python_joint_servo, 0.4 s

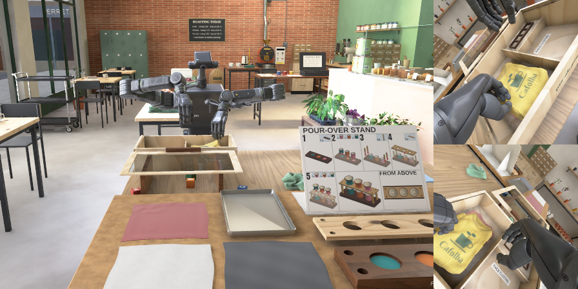R joints 123 40 -89 107 -98 77 -125, 524 -102 1012, 0 1 -100, 97 26 0, 34, tips 15 22 124, 21 71 125, 4 72 125, -12 72 122, -28 74 109. L joints 117 38 -97 123 70 -67 65, 462 50 910, 0 0 -100, -89 45 0, 4, tips 16 -40 122, 21 -57 124, 4 -61 125, -13 -63 122, -28 -65 110. Torso joints 177. Base. Camera 2411 -153 1391, -96 10 -26, 10 99 0
right.servo_j([2.146, 0.691, -1.557, 1.871, -1.716, 1.347, -2.173])
right.gripper.move(0.034)
right.move_thumb(0.015, 0.022, 0.124)
right.move_index(0.021, 0.071, 0.125)
right.move_middle(0.004, 0.072, 0.125)
right.move_ring(-0.012, 0.072, 0.122)
right.move_little(-0.028, 0.074, 0.109)
left.servo_j([2.041, 0.662, -1.699, 2.138, 1.224, -1.163, 1.126])
left.gripper.move(0.004)
left.move_thumb(0.016, -0.040, 0.122)
left.move_index(0.021, -0.057, 0.124)
left.move_middle(0.004, -0.061, 0.125)
left.move_ring(-0.013, -0.063, 0.122)
left.move_little(-0.028, -0.065, 0.110)
torso.move(0.177)
base.move(0.000, 0.000, 0.000)

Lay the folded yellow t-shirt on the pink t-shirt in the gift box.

right.servo_j([2.151, 0.692, -1.554, 1.871, -1.713, 1.351, -2.174])
right.move_index(0.021, 0.070, 0.125)
right.move_middle(0.004, 0.071, 0.125)
right.move_little(-0.027, 0.074, 0.109)
left.servo_j([1.979, 0.655, -1.765, 2.160, 1.099, -1.121, 1.190])
left.gripper.move(0.016)
left.move_thumb(0.015, -0.032, 0.124)
left.move_index(0.021, -0.062, 0.125)
left.move_middle(0.004, -0.063, 0.125)
left.move_little(-0.028, -0.066, 0.110)
torso.move(0.176)
